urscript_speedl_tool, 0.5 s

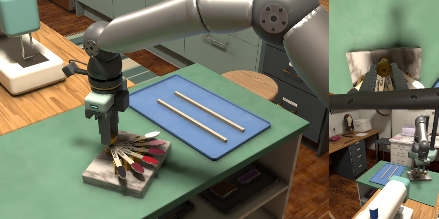R -118 577 795, 0 100 0, 34 0 94, 27. Camera 1451, 0 54 84, 100 -1 0

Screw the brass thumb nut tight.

speedl(in_tool([0.000, 0.001, 0.000, 0.00, 0.00, 2.19]), a=5)
rq_move(255)
